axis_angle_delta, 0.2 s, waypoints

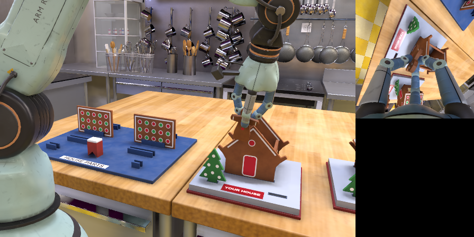R 295 -361 203, 26 17 -95, 96 2 26, 5, tips 0 -14 147, 7 6 145, -6 6 145. Base. Camera -362 -467 385, 88 37 -28, 40 -92 3

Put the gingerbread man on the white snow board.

position: -0.2 -9.4 -8.9; rotation: -0.67 -0.64 -0.38 0.5; gripper: 0.0; thumb: 0.0 0.9 -0.5; index: -0.7 -0.5 -0.4; middle: 0.8 -0.6 -0.5
base: -0.1 0.0 0.0
